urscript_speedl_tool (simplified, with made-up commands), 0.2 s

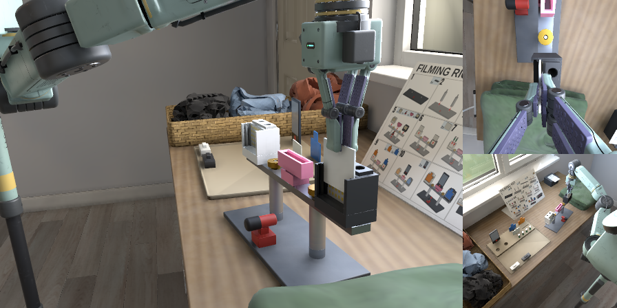R 134 151 548, 0 100 -1, 94 0 34, 2. Base. Camera 376, -1 29 96, 100 5 0

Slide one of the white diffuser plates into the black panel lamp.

speedl(in_tool([0.001, 0.001, 0.022, 0.00, 0.00, 0.00]), a=5)
rq_move(255)
set_base([0.000, 0.000, 0.00])
